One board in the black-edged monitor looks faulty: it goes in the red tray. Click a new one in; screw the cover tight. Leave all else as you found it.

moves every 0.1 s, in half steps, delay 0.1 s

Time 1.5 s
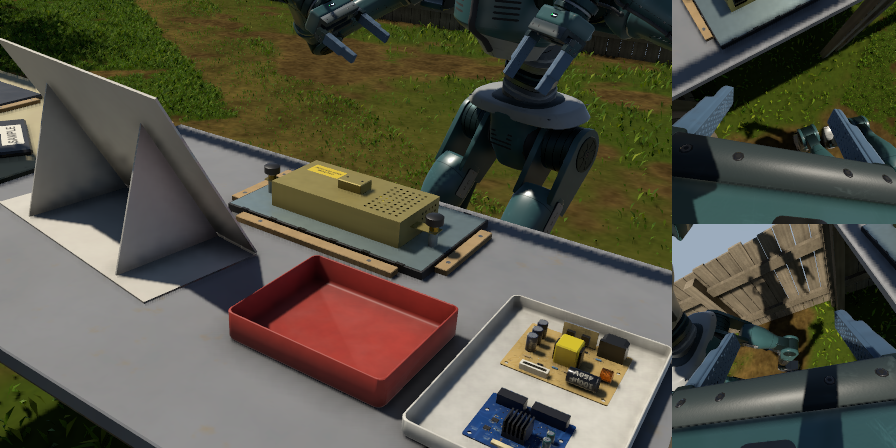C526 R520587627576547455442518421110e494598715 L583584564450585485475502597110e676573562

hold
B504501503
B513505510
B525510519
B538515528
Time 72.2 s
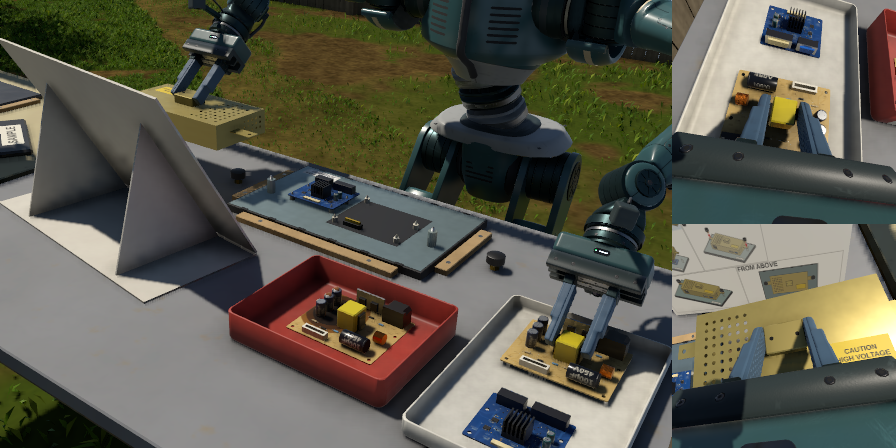C526 R438597564456565438418500558043e456557673 L571623427457564437417500556031e648558507

L500452498
L500464500
L500482500
hold
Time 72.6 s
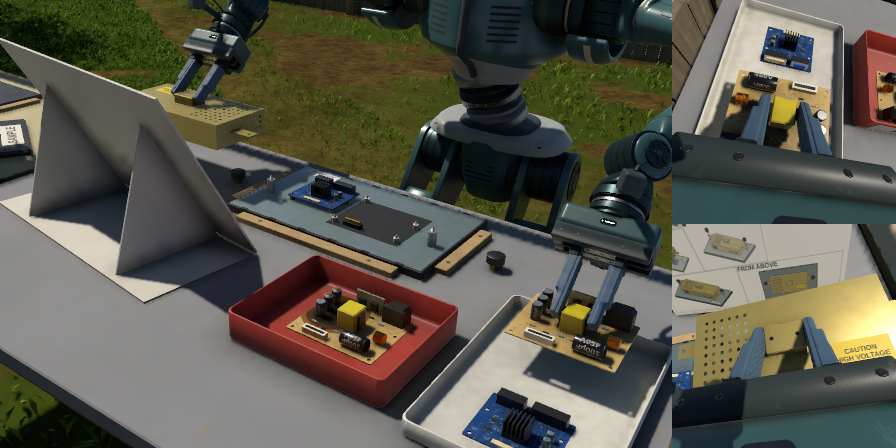C526 R438597564456565438418500558043e456557673 L571613428457564437418500557031e650553508

hold
hold
L488488522
L475480543
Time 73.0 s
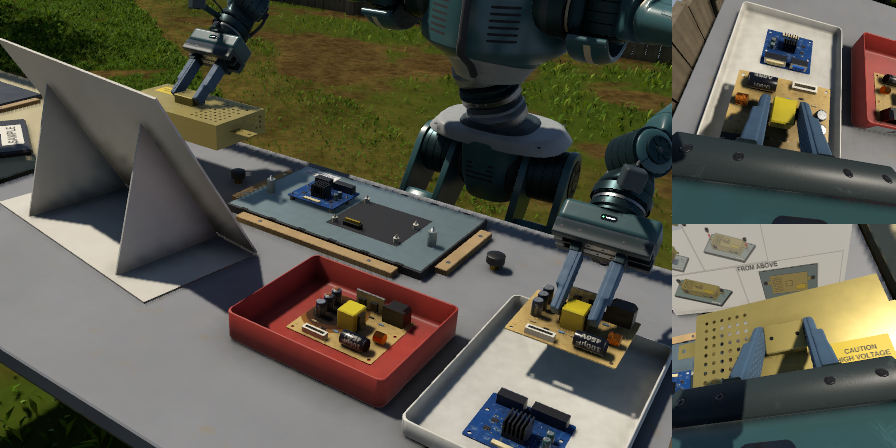C526 R438597564456565438418500558043e456557673 L571613428457564437417500556031e650553508

L458474568
L449480586e500494500
L445486593e494492499
L443494597e483496494
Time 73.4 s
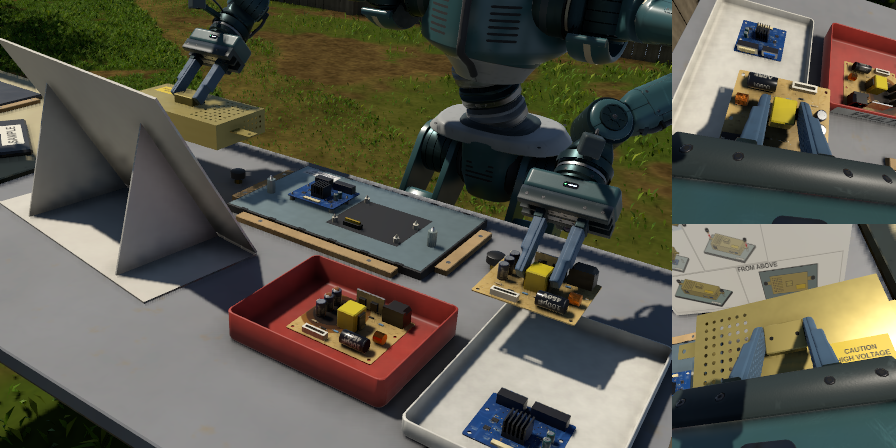C526 R438596564456565438418500558043e456557673 L562608443457564437417500556031e652552508

L443500597
L440498598
L443500597
L442500599500502498500e448496485
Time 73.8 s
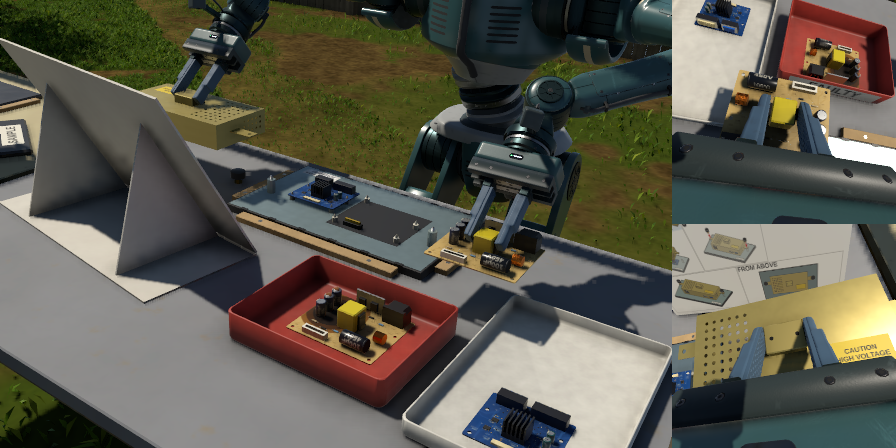C526 R438596564456565438418500558043e456557673 L550608464457564437417500556031e647553506

L440498598e438494484
L443498595e425496487
L442500599e422502489
L443500597e411502494
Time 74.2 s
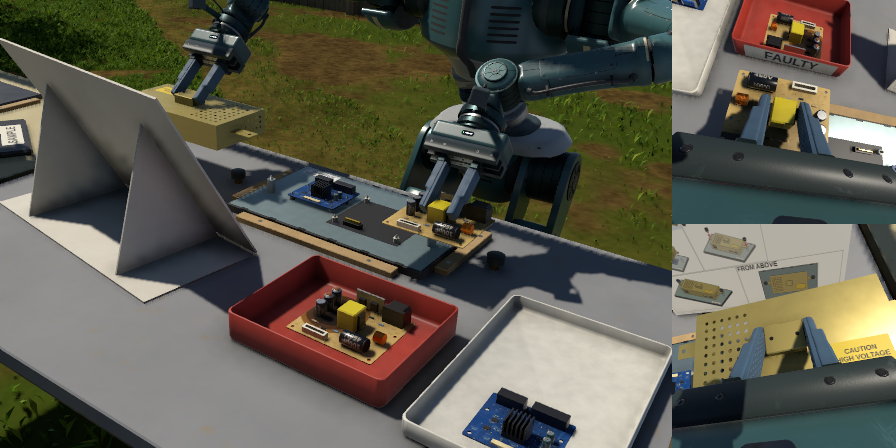C526 R438597564456565438418500558043e456557673 L537608485457565437418501557031e634552503

L443500597e408502497
L444500593e406504503
L449506586e411510509
L460516570500502498500e425516512
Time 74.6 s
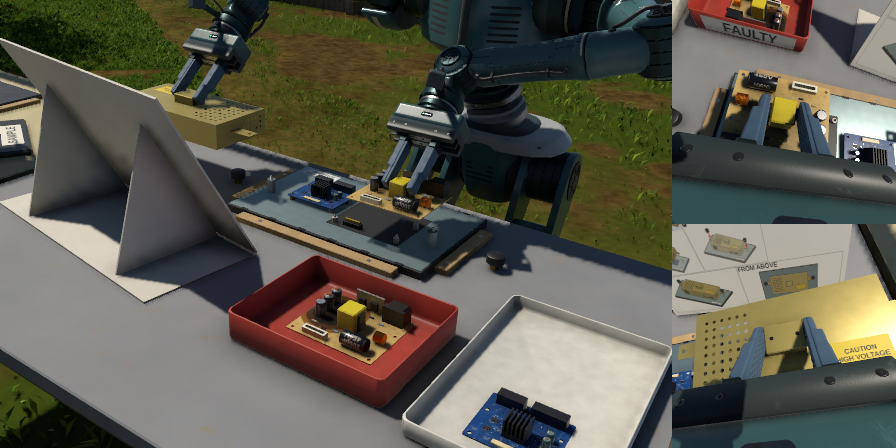C526 R438597564456565438418500558043e456557673 L525608505457565437418501557031e615553503

L475528541e450520510
L489538518e476526506
L499542506e486524505
L500534500
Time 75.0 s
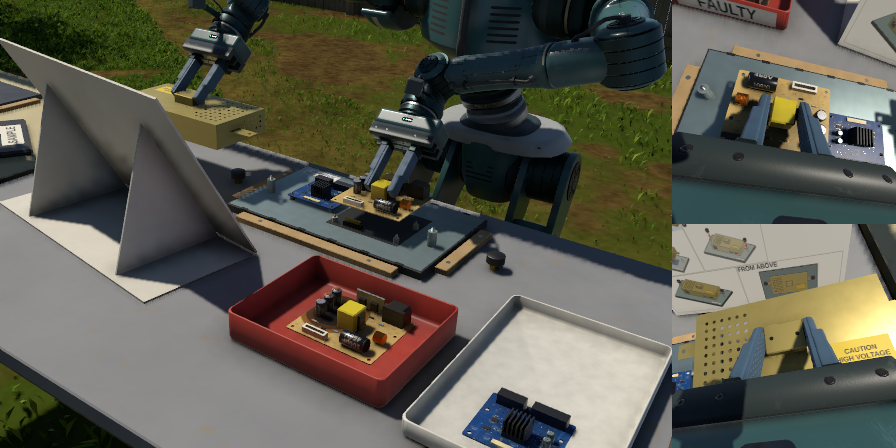C526 R438597564456565438418500558043e456557673 L521615513457565438418501557031e603557505

L500516500
hold
hold
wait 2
L502500499500500502500
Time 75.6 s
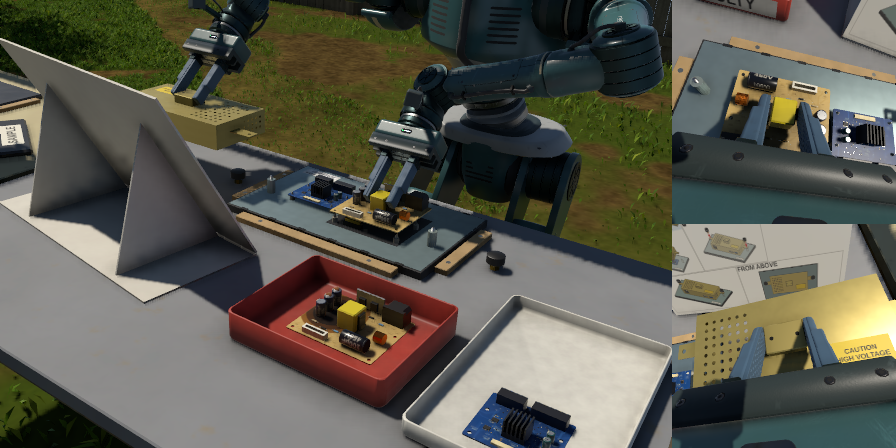C526 R438597564456565438418500558043e456557673 L520618513457566438418501558031e602560505

L502502499
L500506498
L500510500
L500512500
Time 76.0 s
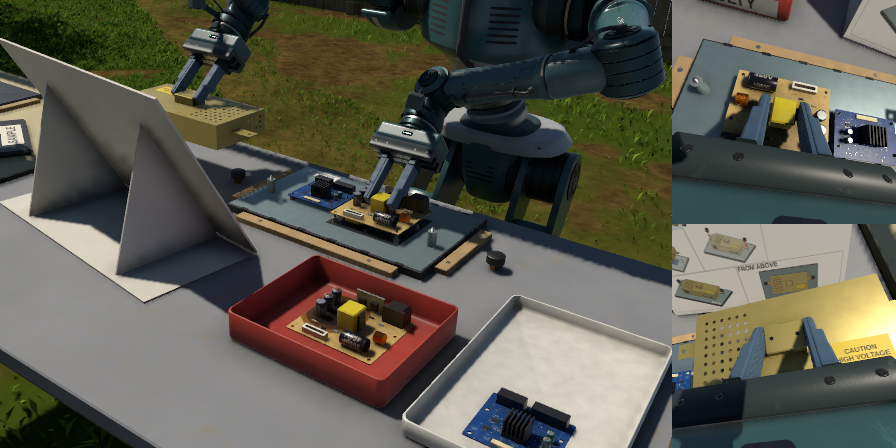C526 R438597564456565438418500558043e456557673 L521619513457565438418501558031e603560505

L502512500
L500512500
L502516500502500500500
L502520500
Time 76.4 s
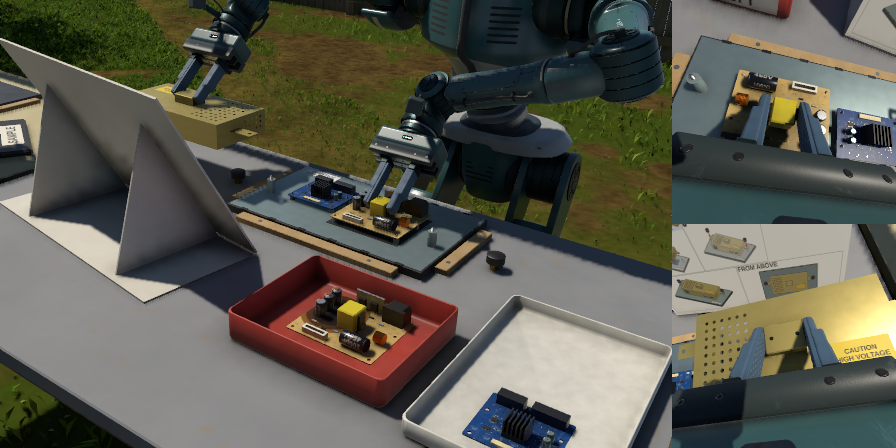C526 R438596564456565438418500558043e456557673 L521621513456564437418500558031e603561505

L502522500
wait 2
L502518500
L500514502
L500508502
L500502502
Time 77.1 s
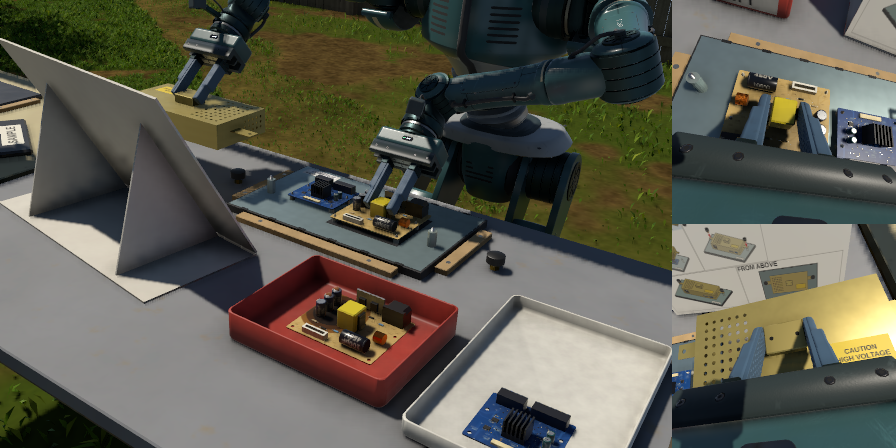C526 R438597564456565438418500558043e456557673 L521621513456564437418500558031e603562505

L500498502
R500498500 L500496502
L500494502
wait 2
L500496502500500498513
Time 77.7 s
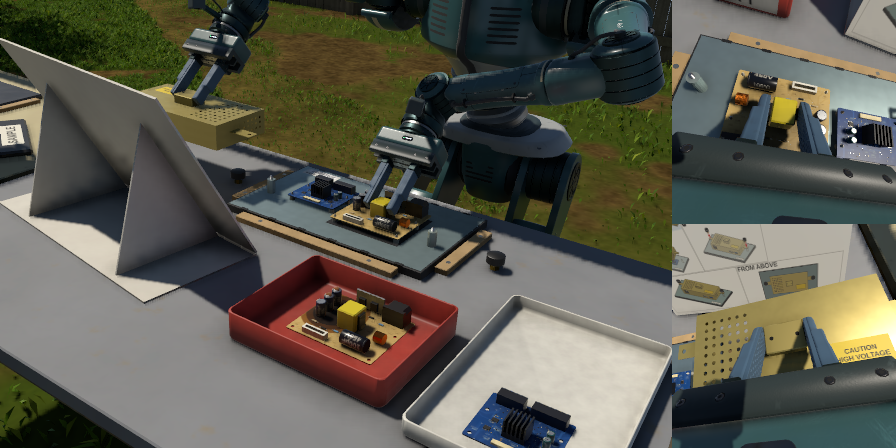C526 R438597564456565438418500558043e456557673 L521621513456565438418500558031e603562505

hold
hold
hold
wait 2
L502498500
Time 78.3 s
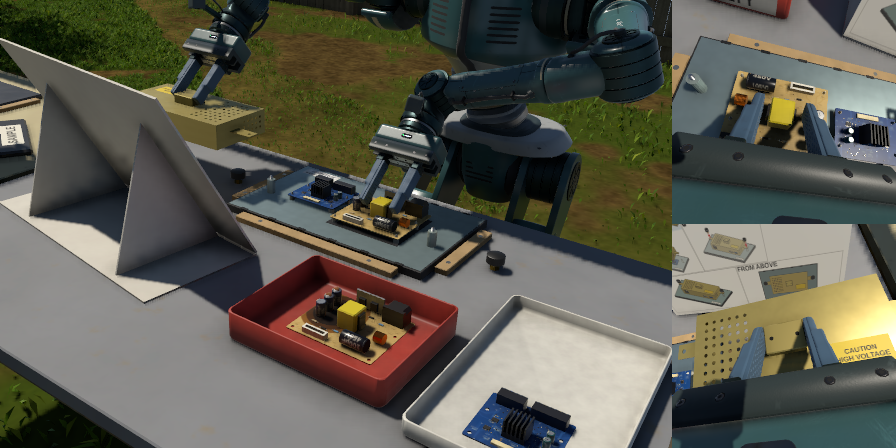C526 R438597564456565438418500558043e456557673 L520620513456565438418500558044e603561505

L502490500
L501480502
L503470503e502480499
L503464503e502474499
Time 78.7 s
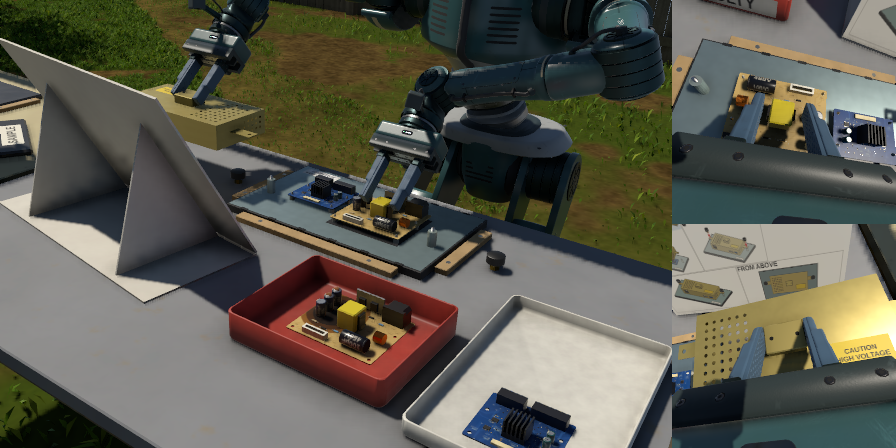C526 R438597564456565438418500558043e456557673 L521618513456565438418500558044e603560505

L505458503e507476496
R512498493 L508460500502498500500e513478497
R532502481 L514464495e515474498
R556504465 L520472486502496499500e524482496
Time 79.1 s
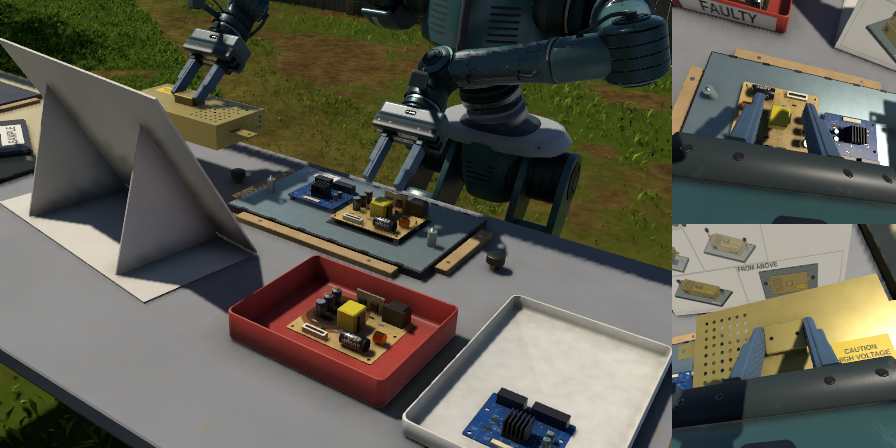C526 R438597564456565438418500558043e456557672 L522610514457565438418500557044e605555504

R578504454 L528480478502496499500e534488494
R592504445 L536492472502496499500e545492493
R595498442 L542496465503494497500
R597498442e492502391 L547500462505492497500
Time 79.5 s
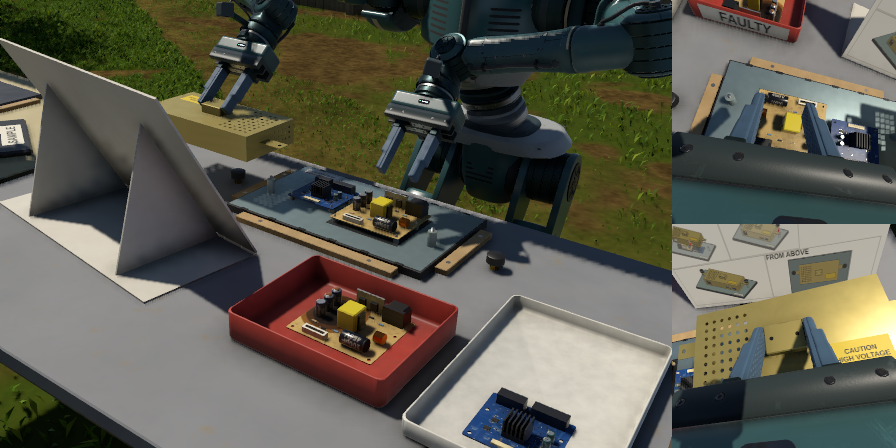C526 R453598554456565438418499558043e452558659 L527605510459567438417500555044e612552503

R597498442e500500386 L547502460505492497500
R595498442498498500500e511500383 L547504460505494497497
R593500443e518506387 L547504462505494497500
R593498443e529506386 L547500460505494497500
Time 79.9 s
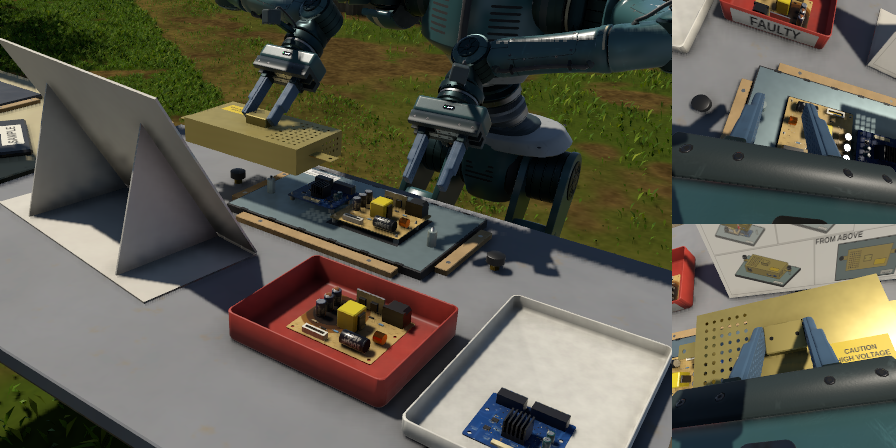C526 R474598541456565438418500558043e452559635 L537606501463570438414500551041e623551503

R595498442e542504381 L547502460505492497500
R597498442e549504387 L547502460505492497500
R597498442e556500394 L545502462504494499500
R587502448 L547502462504494499500
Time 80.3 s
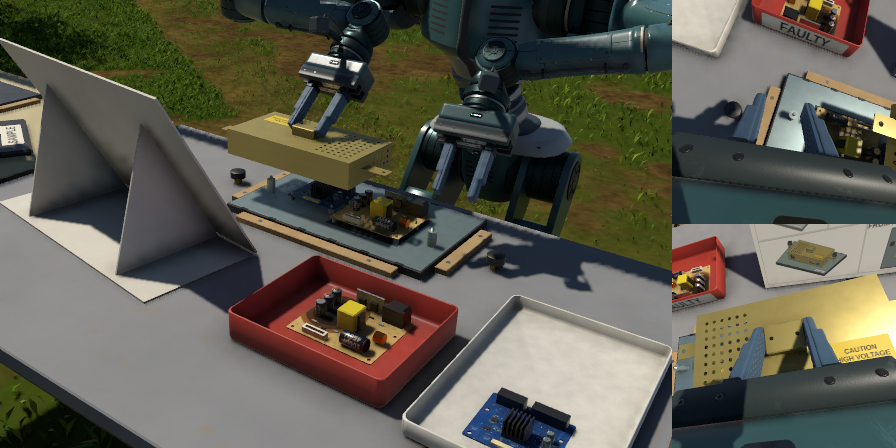C526 R494598529456565438418500558043e459560610 L547606493468573439411500546041e635551504

R571510456 L547502462505492497500
R549524471 L542504465505492497500
R524534486 L534504471505492497500
R507542498 L526508480507490496500
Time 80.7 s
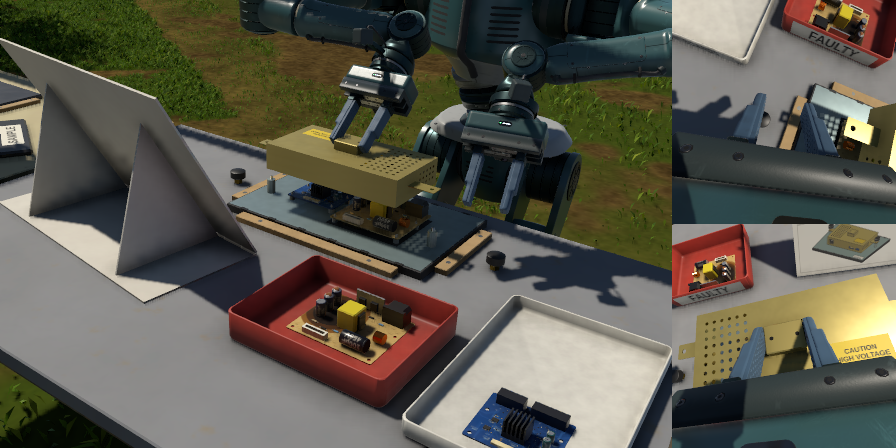C526 R509601519456565438418500557043e470562595 L556607485472575440409500542041e645551506

R500546500 L515510489507488496500
R500542500 L507510498507490498500
R502534500 L504508501505492497500
R501520502 L502506500504494499500
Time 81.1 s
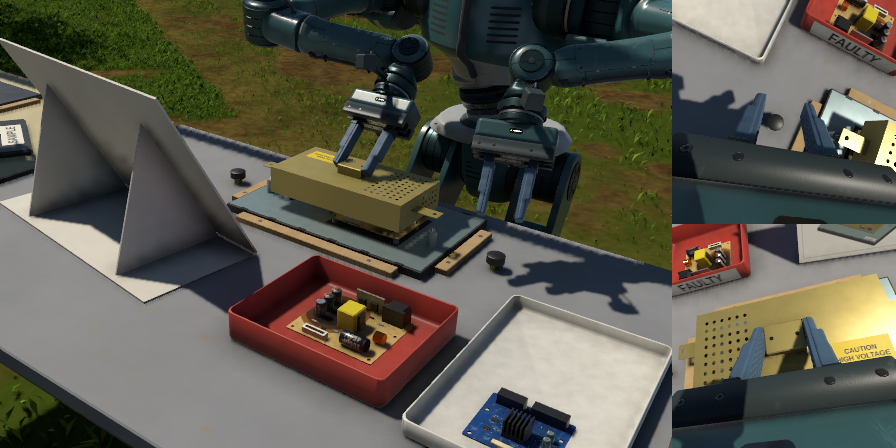C526 R510610519456565437418500557043e471567594 L560609482478579442406500535041e646552506

hold
R500500500 L500500500500500500500
R500498500
hold
R500500502
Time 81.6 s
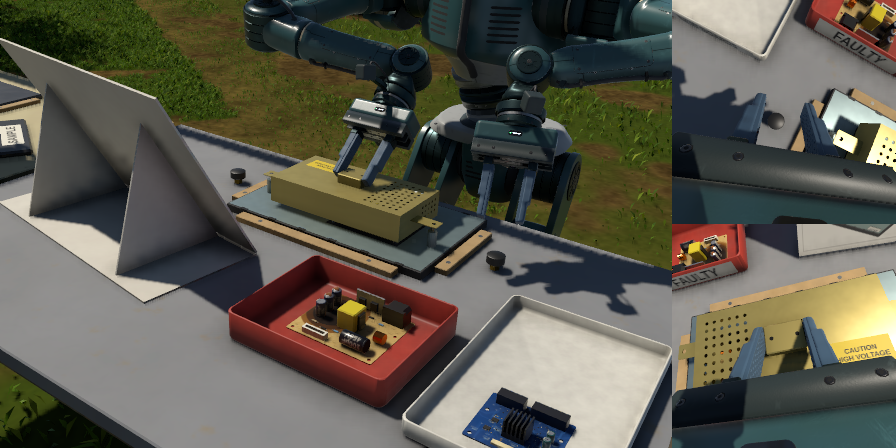C526 R510613519456565437418500557043e472569594 L560609482480580443406500533041e645552506

R500502500502500500500
R500506500
R500508500
R500510500
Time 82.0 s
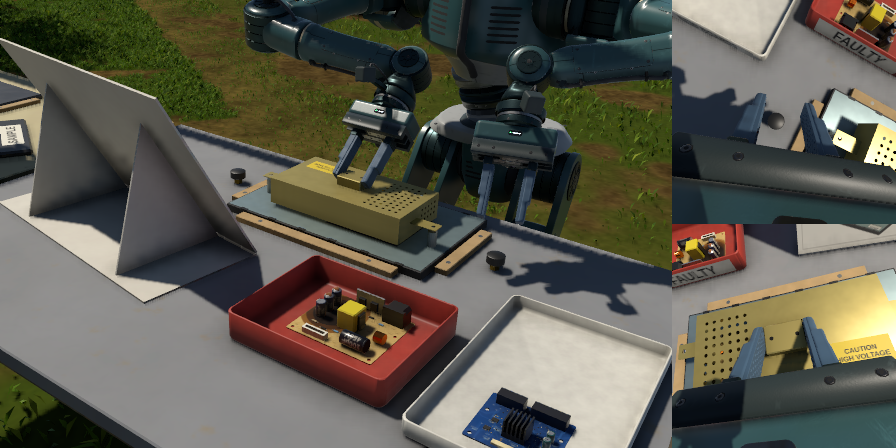C526 R510614519456565438418500557043e472569594 L560609482480580443406500533041e645552506

R502508500
R501504502
R501502502
hold
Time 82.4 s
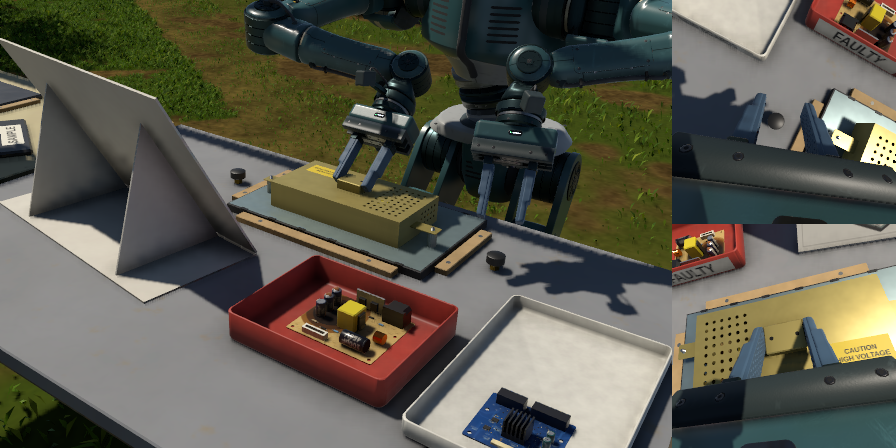C526 R510615519456565438418500557043e472570594 L560609482480580443406500533041e645552506

hold
R500504500502500499513
hold
R500500500
hold
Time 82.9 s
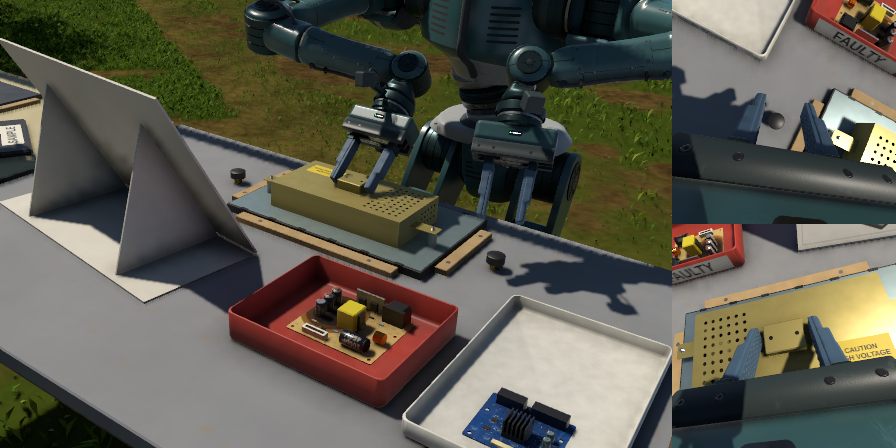C526 R510616519457565438418500557056e472570594 L560609482480580443406500533041e645552506

R501488502500498498500 L500502500502498499500
R505470505503494497500 L502504500507492498500
R502452509510490494500e483460510 L503504503509486496500
R494442515514484493500 L503506503513480497500
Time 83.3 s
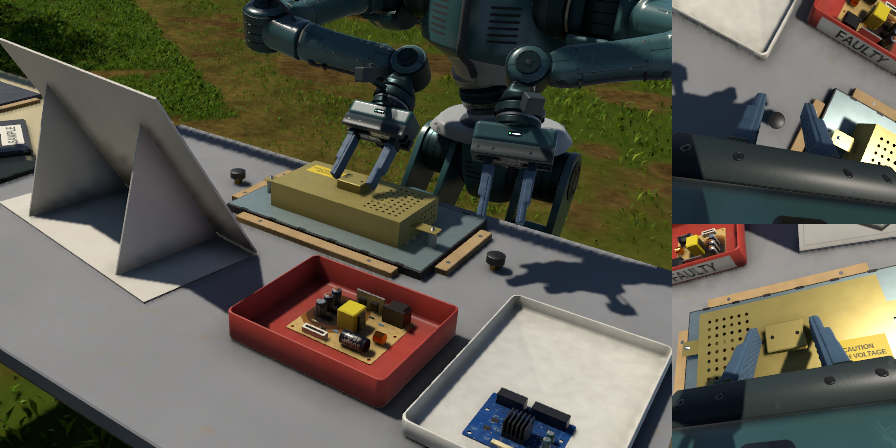C526 R511613519459567438417500556056e471569595 L560610482482581444405500531041e644552506

R477452525517480490496 L503508503517476496500
R451478539521476489500 L503510503519476497500
R432496547523474489495 L503510505519476497500e474494496
R425506551523472489500 L503508505519474499500
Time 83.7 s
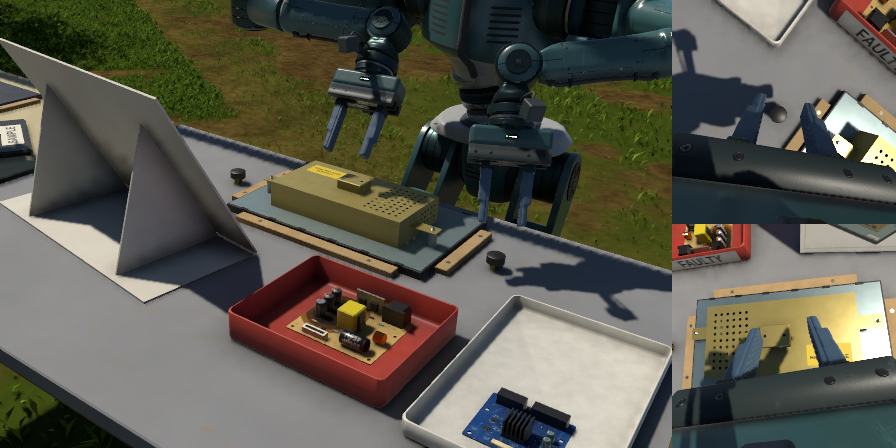C526 R506604525472577442410500543052e463561604 L561612483492588453401500515041e640552505

R423508553525472490500 L503508505519474499500
R422508555527474492500 L503510503519476499500
R423506553526474494495 L503510505518476501500
R421508552526472496500e483484566 L501508504520474503500
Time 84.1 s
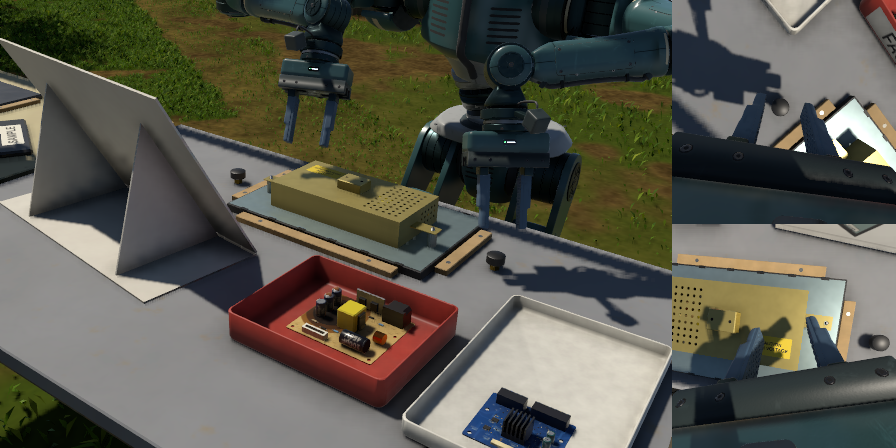C526 R489605536488588453403500525050e454559624 L562614484501594465400500497041e636551504

R420508554528472497500 L501508504520474503500
R418508556527472499500 L501508504520476503500
R425510551527472499496 L501508504517476504500
R437516546527472501500 L499508504517476506500
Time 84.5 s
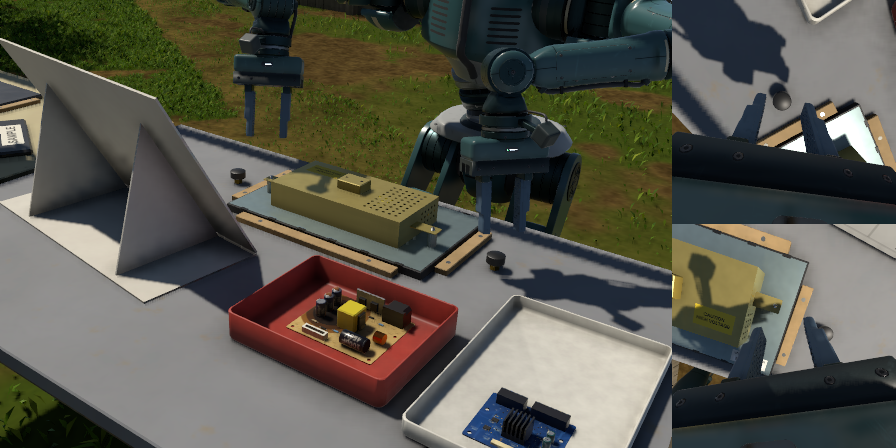C526 R472607548498595470400500505045e451557636 L562615485505598480402500478041e634553503

R450530535528472503500 L499508504519474507500
R469544523528472505500 L499508506519474507500
R486548513526476504500 L499508504515480506500
R496542507519482505500 L500504502511484505500
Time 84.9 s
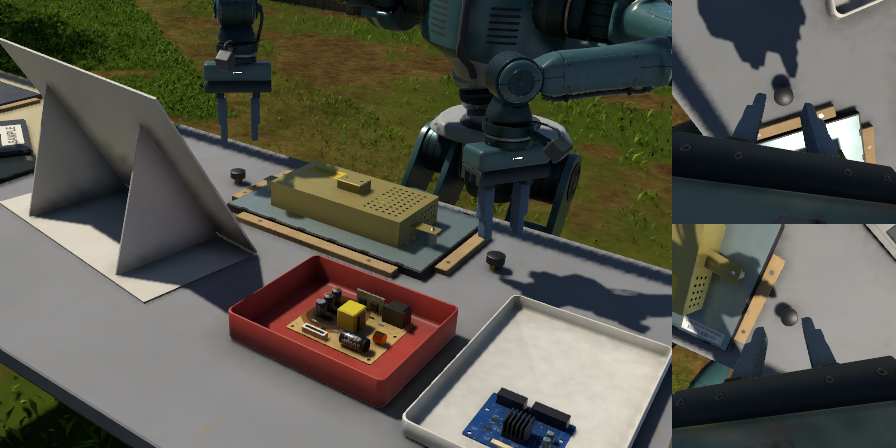C526 R462613556502599490401500484041e451558636 L562617486503600494408500460041e634555503

R499530504511462505500 L500502502507488504500
R500514502505424503500
R500502500502398500500
R500500500500388500500e500492502
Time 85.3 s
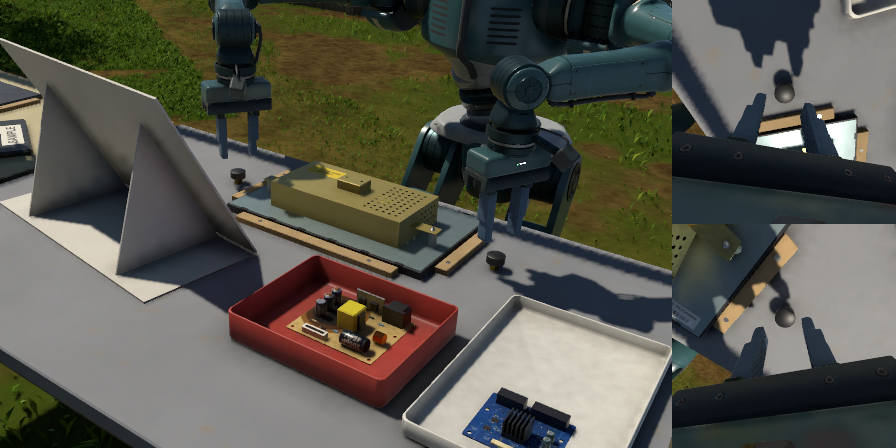C526 R461619557500600500412500453041e452559631 L562618486500600500412500453041e635556503

R500500500498384500500
R500498500498386500500
R500500500500386500500
R500500500500386500500
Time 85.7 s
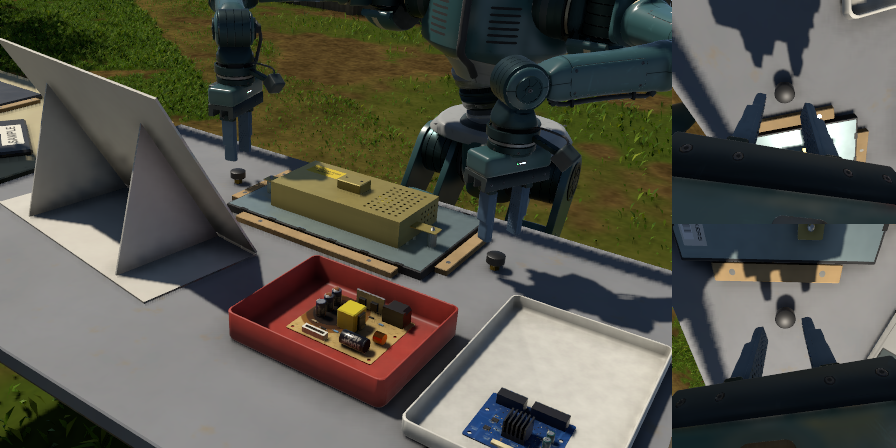C526 R461619557500600500474500403041e452559631 L562618486500600500412500453041e635556503

R500500500500386500500
R500500500498386500500
R500500500498410500500e500496502
R500500500500454500500
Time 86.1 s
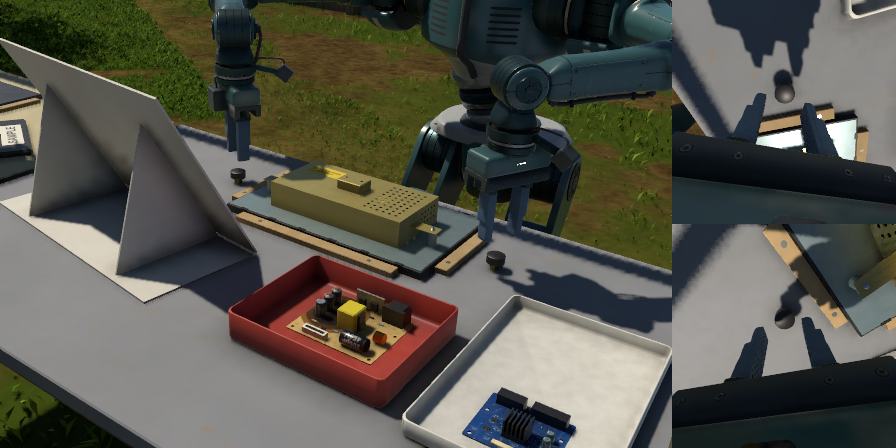C526 R461619557500600500554500416041e452559631 L562618486500600500412500453041e635556503

hold
hold
hold
R498516500500500500497 L500516500500500500497
